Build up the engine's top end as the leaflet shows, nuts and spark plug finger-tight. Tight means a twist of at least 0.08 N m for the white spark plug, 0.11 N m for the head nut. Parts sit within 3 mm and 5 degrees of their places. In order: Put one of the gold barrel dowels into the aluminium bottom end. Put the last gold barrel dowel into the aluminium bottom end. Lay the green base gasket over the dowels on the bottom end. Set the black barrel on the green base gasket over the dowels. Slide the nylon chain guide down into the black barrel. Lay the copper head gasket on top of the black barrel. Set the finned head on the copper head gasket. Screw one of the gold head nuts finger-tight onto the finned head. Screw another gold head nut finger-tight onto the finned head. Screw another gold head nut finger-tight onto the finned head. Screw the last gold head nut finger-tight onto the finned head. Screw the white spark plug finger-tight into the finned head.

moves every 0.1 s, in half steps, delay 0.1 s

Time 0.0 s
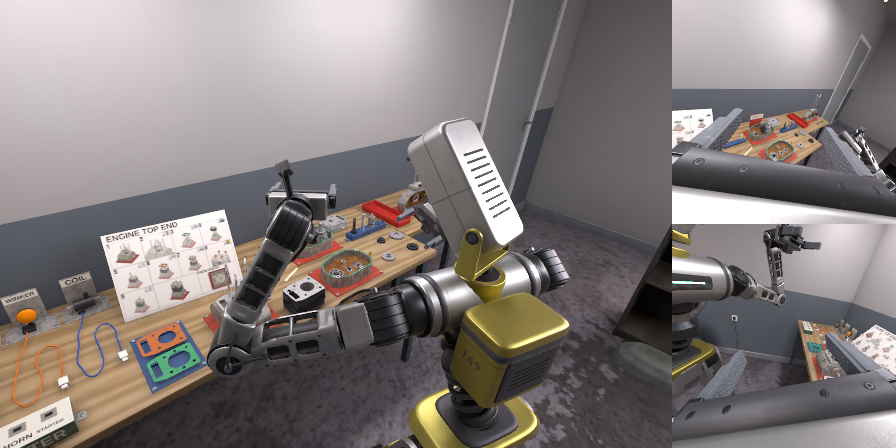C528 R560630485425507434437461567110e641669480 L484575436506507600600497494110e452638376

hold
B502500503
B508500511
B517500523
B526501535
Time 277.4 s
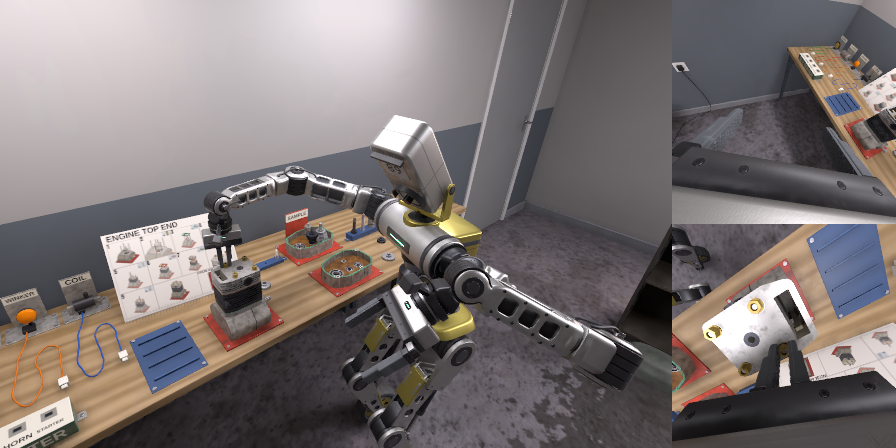C528 R415666486500600500406500466013e466612537 L510618359420558484481499598110e618619359

R498500500500610500500
R498500500500610500500
R498500500500610500500
R498500500500610500500
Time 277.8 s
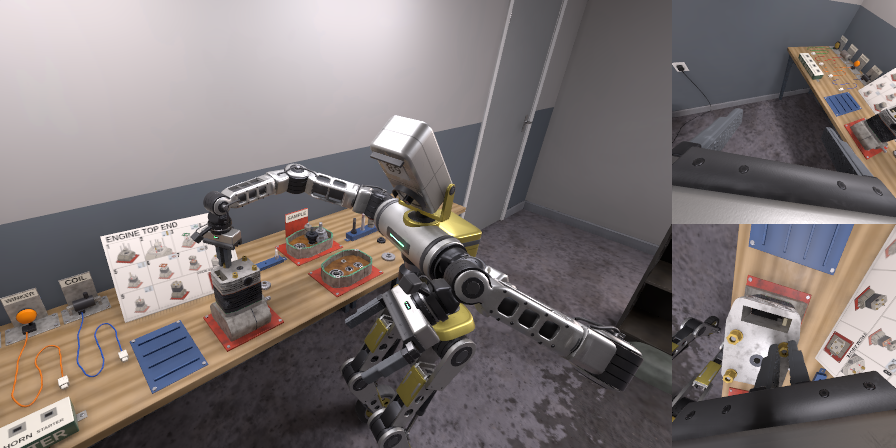C528 R415666486500600500410500544013e467609536 L510618359420558484481499598110e618619359

R498500500500610500500
R498500500500610500500
R500500500500610500500
R500500500500610500500
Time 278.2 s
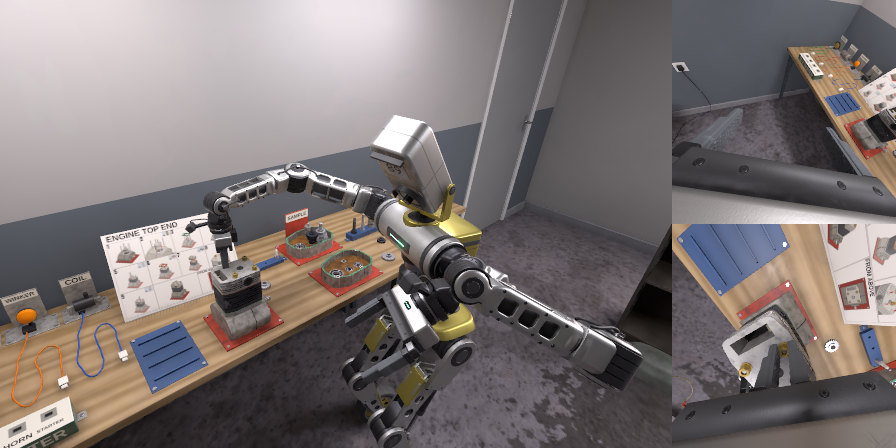C528 R415666486500600500470500596013e467609536 L510618359420558484481499598110e618619359

R500500500500610500500e502486496
R500500500500610500500
R500500500500610500500
R500500500500610500500
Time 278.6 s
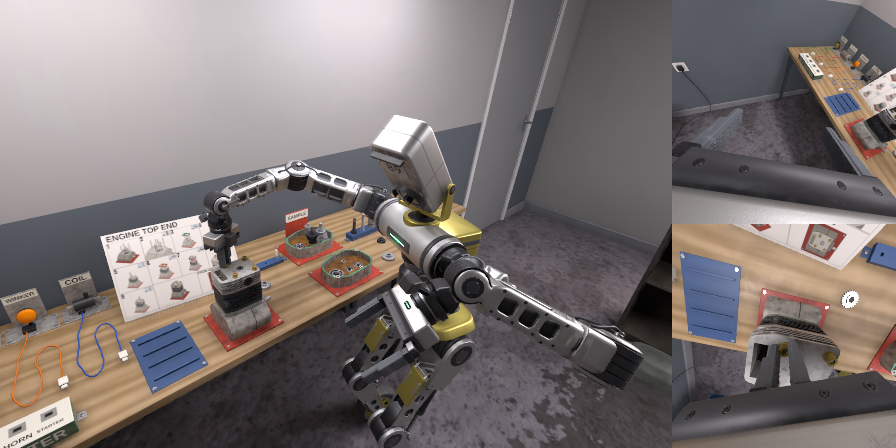C528 R415666486500600500549500587013e467606536 L510618359420557484481499598110e619618359

R500500500500610500500
R500500498500586500500
R500500498500542500500
hold
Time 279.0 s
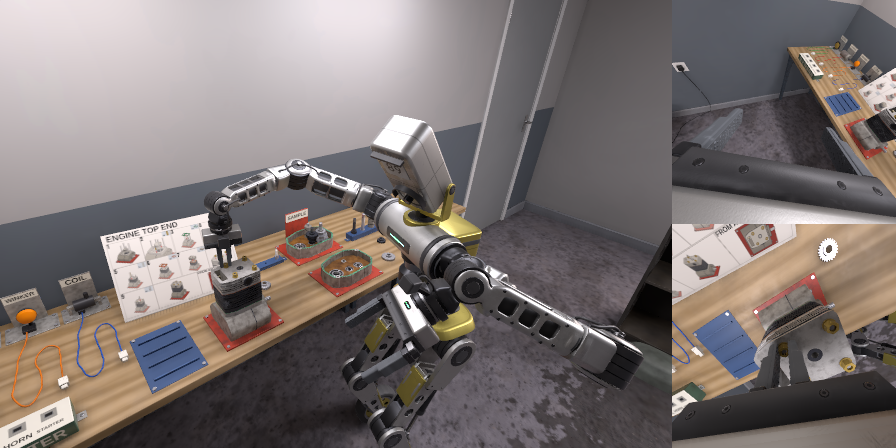C528 R415666486500600500593500537013e468605535 L510618359420558484481500598110e619618359

hold
R500500498500544500500
R500500498500588500500e504488494
R500500498500608500500
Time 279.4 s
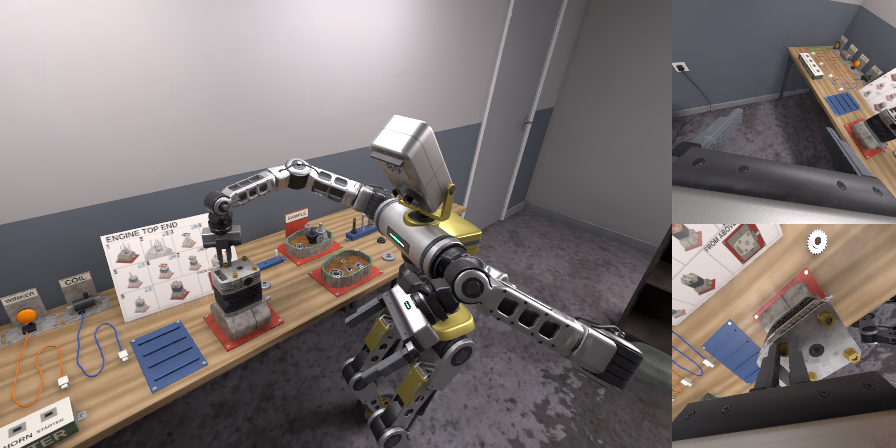C528 R415666486500600500599500515013e468605535 L510618359420558484481500598110e619618359

R500500498500602500500
R500500500500566500500
R500500502500526500500
hold
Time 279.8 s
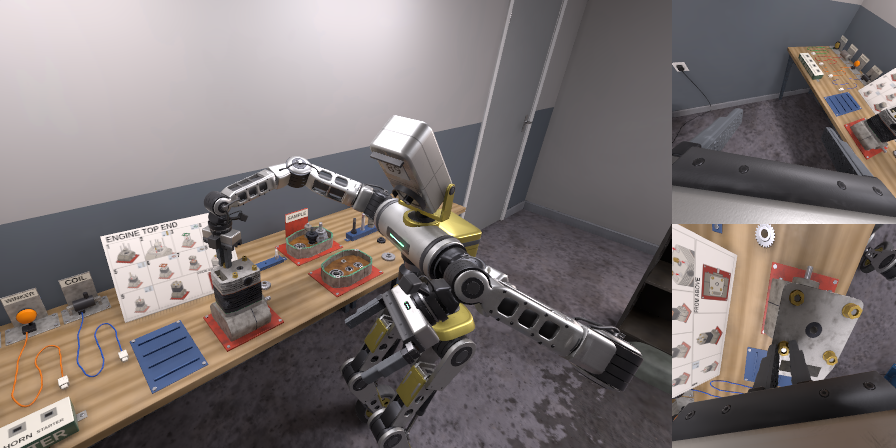C528 R415666486500600500591500458015e468602534 L510618359420558484481499598110e618619359

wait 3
R500500502
R500502504
hold
hold
R500502504500500500515
hold
hold
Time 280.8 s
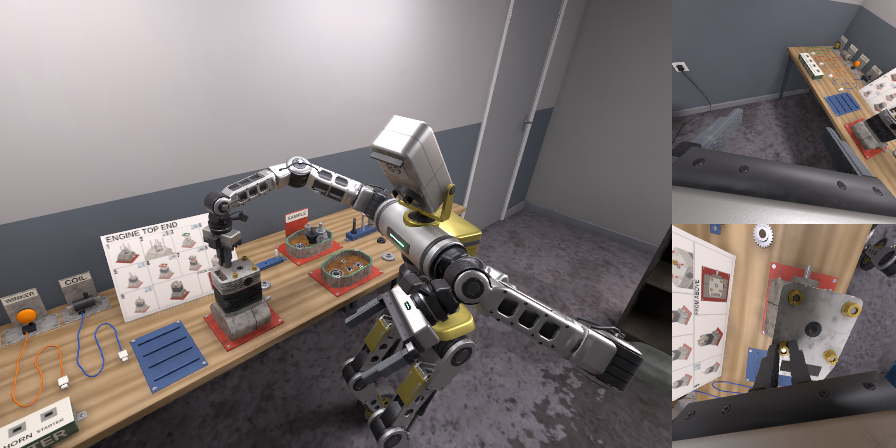C528 R415666486500600500591500458019e468602534 L510618359420558484481499598110e618619359

hold
R500496498
R500478498
R500460504500498500500
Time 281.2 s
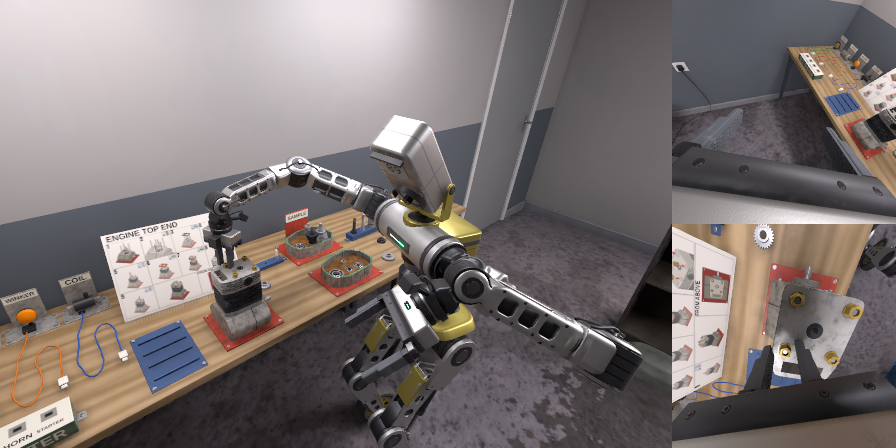C528 R415666486500600500591500458030e468603535 L510618359420558484481499598110e618619359

R497462530500480500500
R493478562500460500500
R490502586500446500500
R492524596500440500500
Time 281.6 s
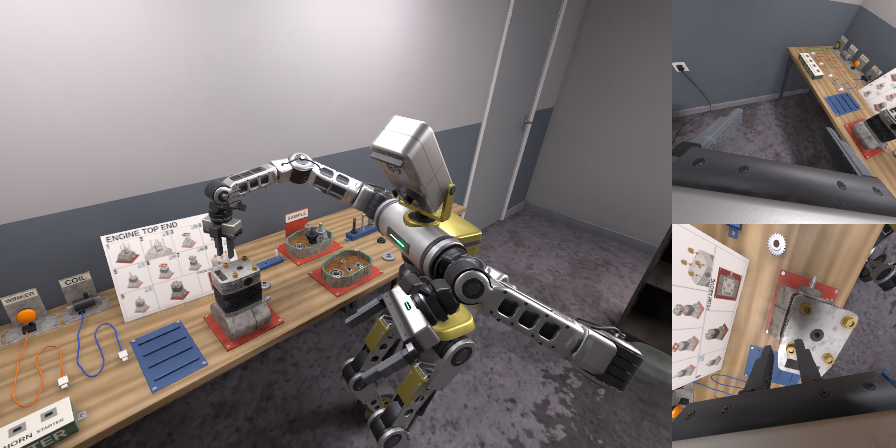C528 R415660493500600500596500471030e470600539 L510618359420558485481499598110e618619359

R496538598500436500500
R500542596500432500500
R502544594502428500500
R506544594502428500500
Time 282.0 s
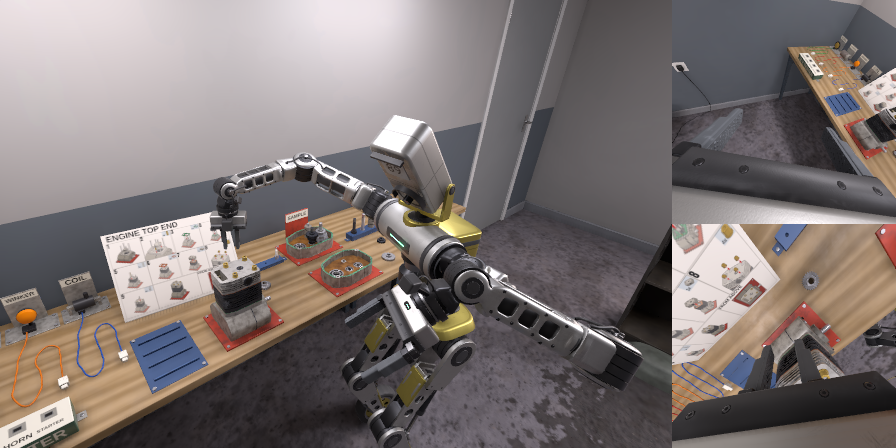C528 R414666513500600499598500518030e473605555 L510618359420558485481499598110e618619359

R510546593500426500500
R516548593500426500500
R522548591502426500500
R526546589502426500500
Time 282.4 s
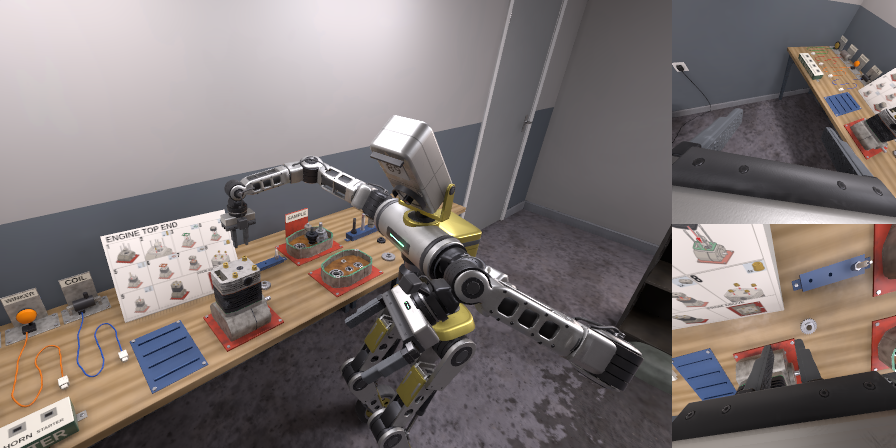C528 R417676533500600500575500566030e479612569 L510618359420558485481499598110e618619359

R530546587500428500500
R536548586500430500500
R543548584500432500500
R547546582500436500500
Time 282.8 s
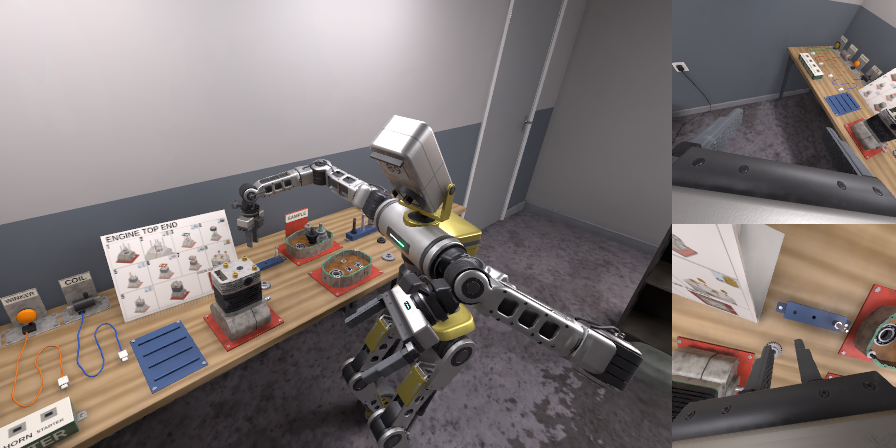C528 R424686552500600500531500595030e489620581 L510618359420558485481499598110e618619359

R553544578500440500500
R555542574502448500500
R549536562502468500500
R538528548500488500500
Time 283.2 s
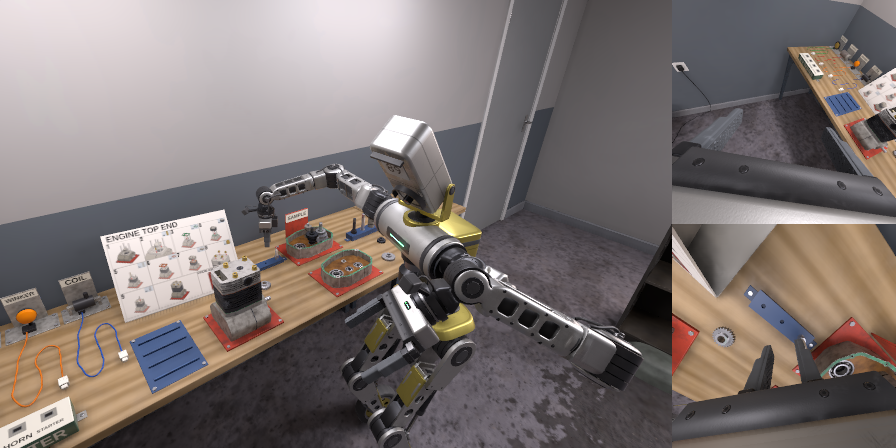C528 R435696569500600500487500599030e502627591 L510618359420558485481499598110e618619359

R521516527
hold
hold
hold
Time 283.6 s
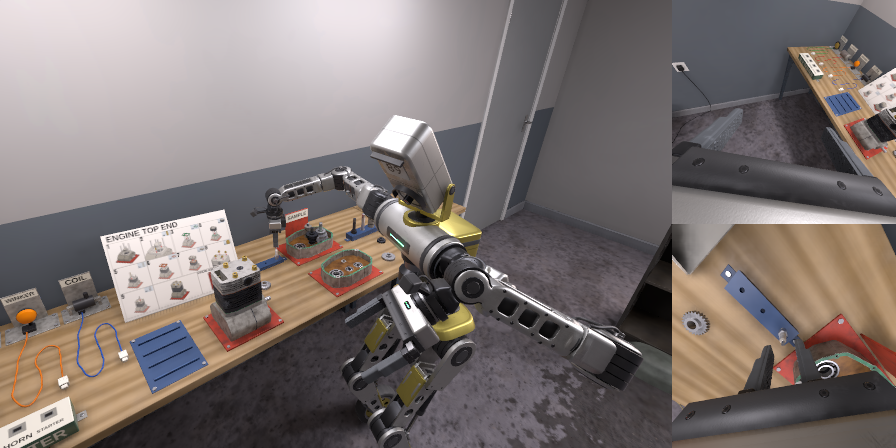C528 R440700576499600500482500598030e509629594 L510618359420558484481499598110e618619359

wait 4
R500500498
hold
hold
hold
R502528498500500500504
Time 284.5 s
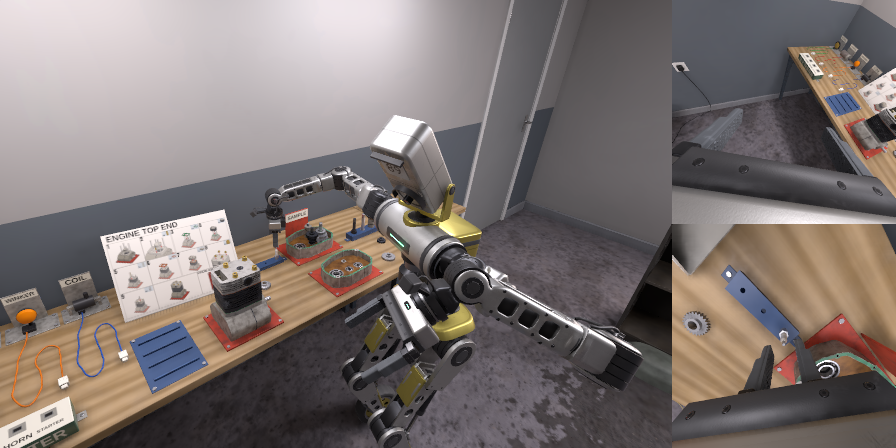C528 R440700575500600500482500598030e509629594 L510618359420558484481499598110e618619359

R504554498
R504558500500498498500
R502550500
R500546500500500500500
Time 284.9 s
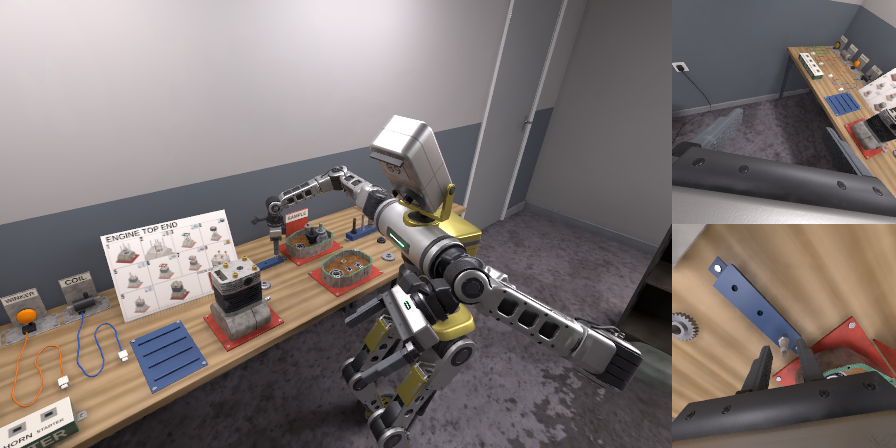C528 R441710575501600500481500598034e506629593 L510618359420558484481499598110e618619359

R500544500
R500528500
hold
hold
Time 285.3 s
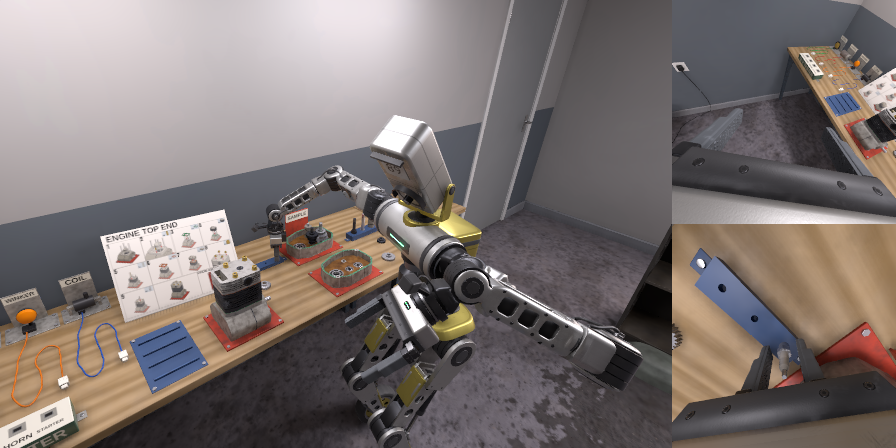C528 R441717575501600500482500598034e503628591 L510618359420558484481499598110e618619359

hold
R500500500500500500466
hold
hold
hold
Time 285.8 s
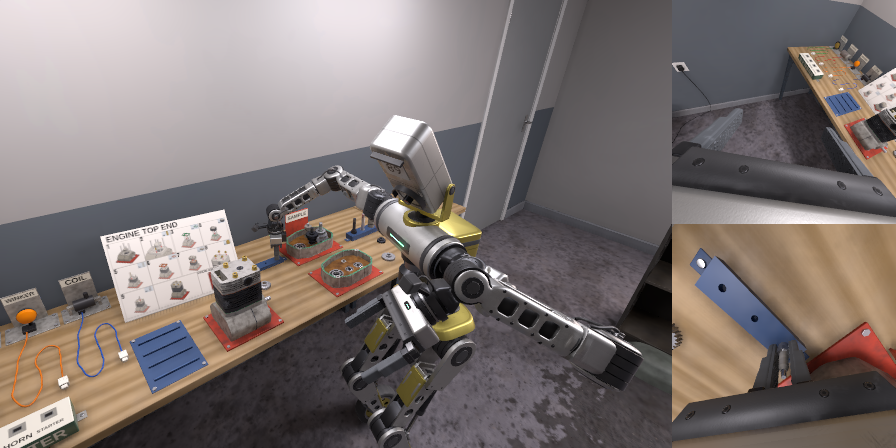C528 R441717575500600500482500598015e503628591 L510618359420558484481499598110e618619359

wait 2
R500486500
R500472500
R500464498
R502460498500496500500
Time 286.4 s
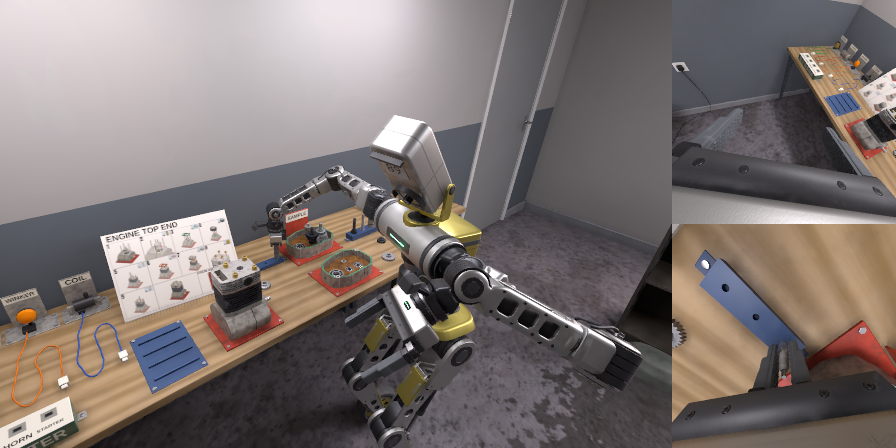C528 R441714575500600500482500598015e504629592 L510618359420558484481499598110e618619359

R503440486500472500500
R503422472500444500500
R506414454500424500500
R509416440500416500500
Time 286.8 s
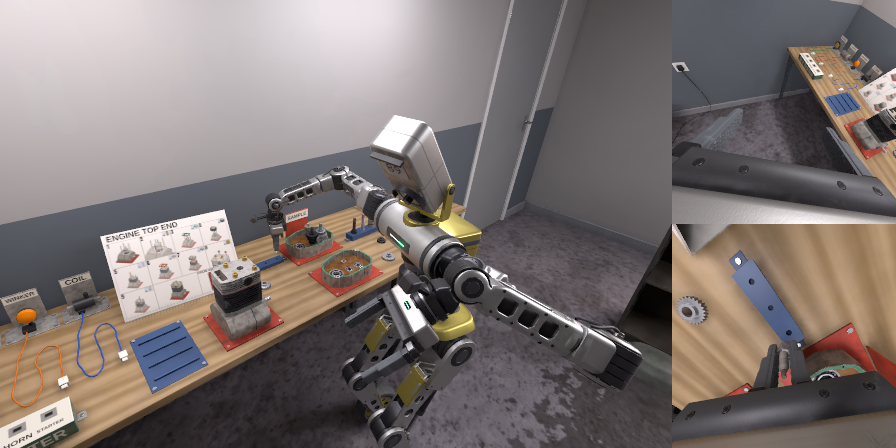C528 R441702572500600500462500592015e508629594 L510618359420558484481499598110e618619359

R509424432500412498500
R507432430500412498500
R507438428500412498500
R507442428500412500500
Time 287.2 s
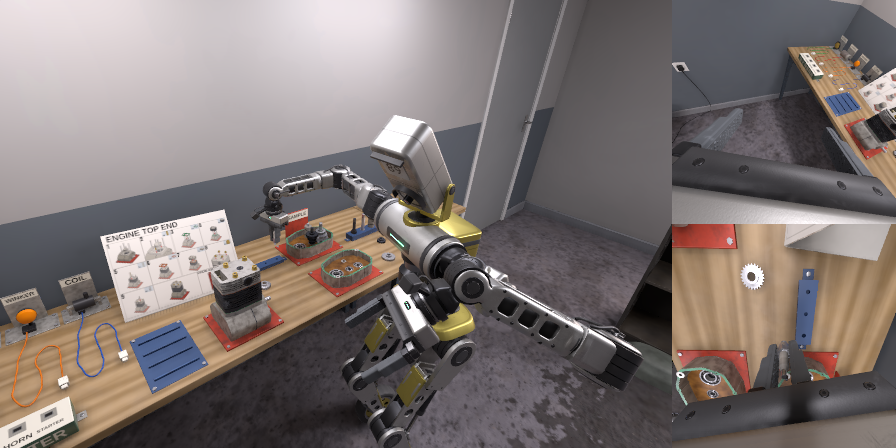C528 R443685558500600500414500551015e506627593 L510618359420558484481499598110e618619359

R505446428498412500500
R503448430498412498500
R501452428500412498500
R499454426500412500500e457470466
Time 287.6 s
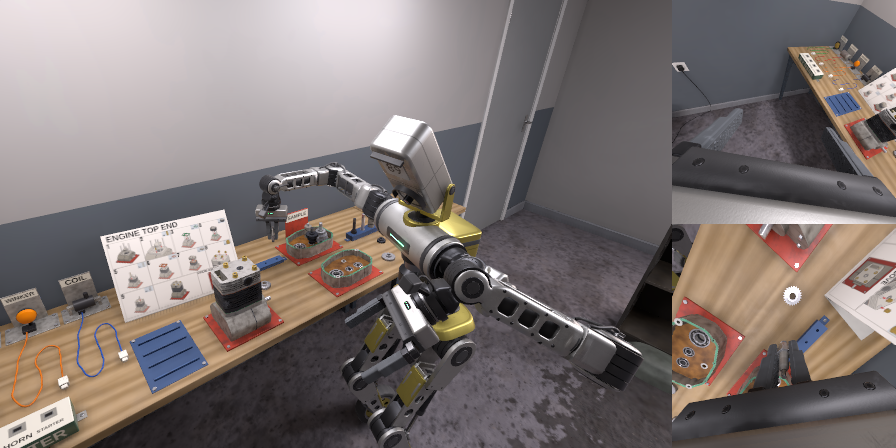C528 R444673543500600500401500488015e499624589 L510618359420558484481499598110e618619359

R497456426500412500500e458462462
R495458426500412500500
R491462424500412500500
R489466421500412500500
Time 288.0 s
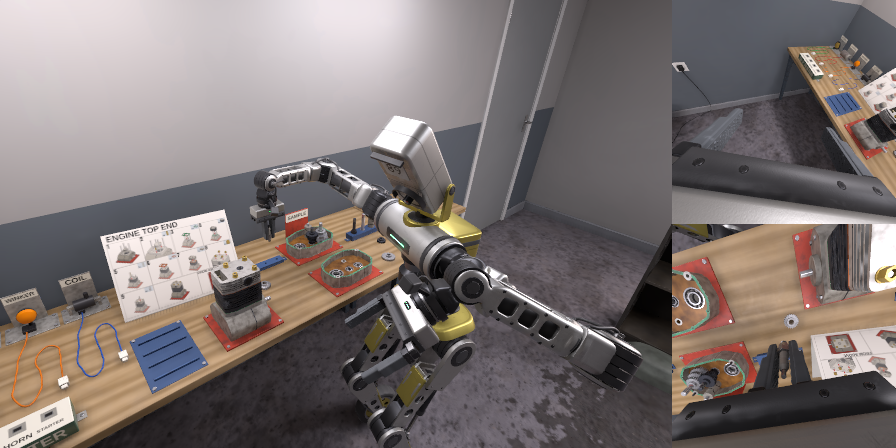C528 R443663527500600501429501430015e489617581 L510618359420558484481500598110e618619359

R483470419500412500500
R480472415498412498500e457470434
R474478413498412500500e457472426
R470484413500412500500e459482422
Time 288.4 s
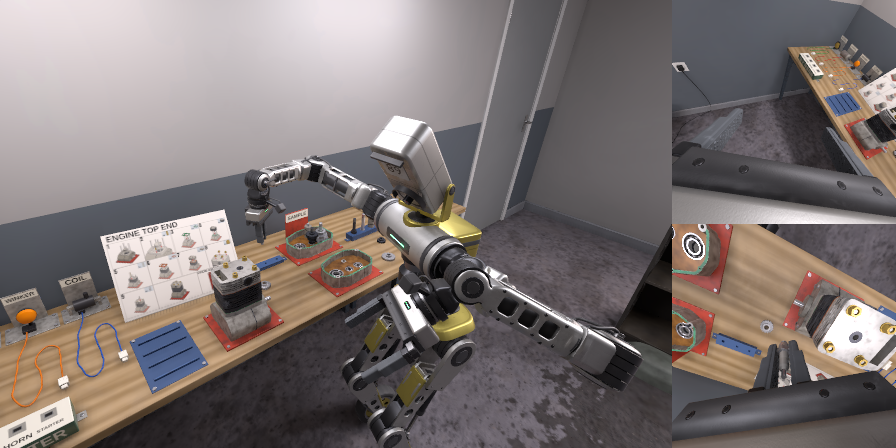C528 R439657510501600501487501401015e479611568 L510618359420558484481500598110e618619359

R464498410500412500500e460488412
R458510412500414500500
R463524430498426502500
R474532455498444502500
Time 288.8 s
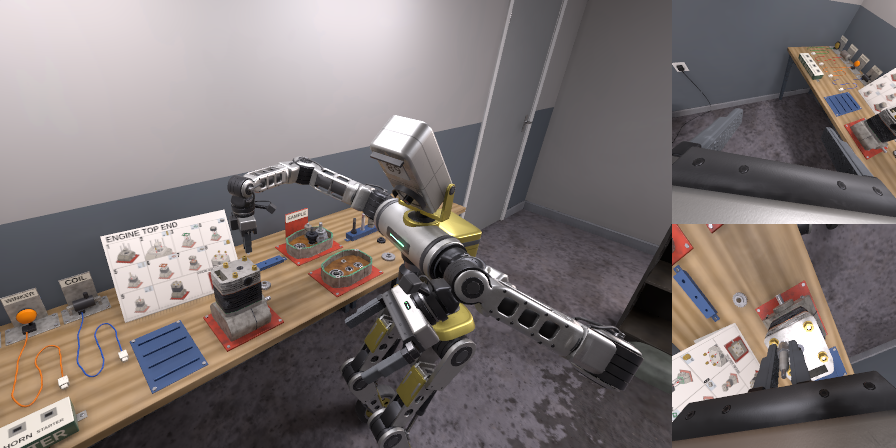C528 R431656491501600501549501413015e470608550 L510618359420558484481500598110e618619359

R487524479500470502500
hold
R500500500500498500500
hold
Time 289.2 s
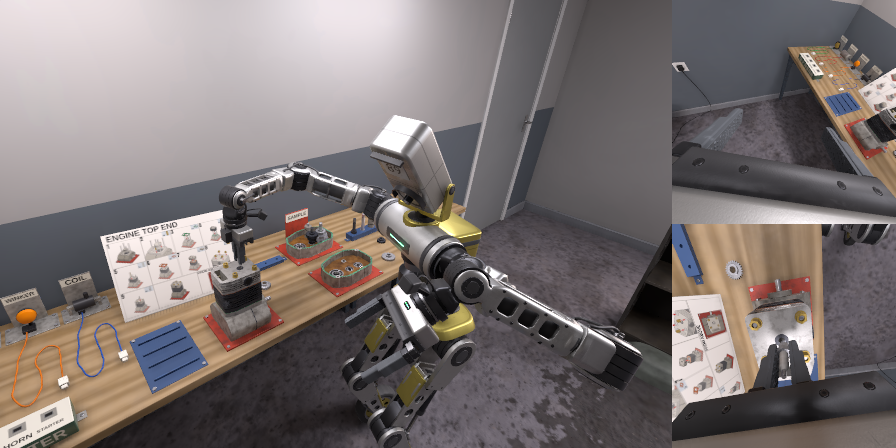C528 R428660484500600501570501429015e468610543 L510618359420558484481499598110e618619359

R500500502
hold
hold
hold
R500500502
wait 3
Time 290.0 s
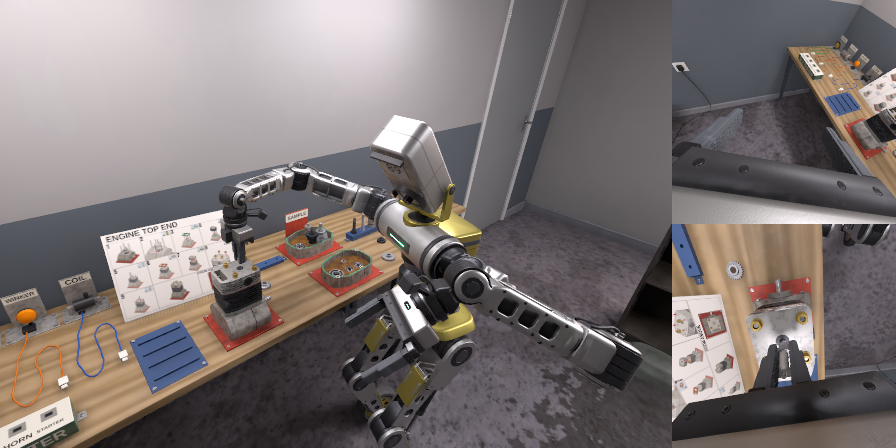C528 R428660485500600501570501429015e468610544 L510618359420558484481499598110e618619359

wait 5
R498510500
R494520502498500500500
R494524502
R498520500
R500512500
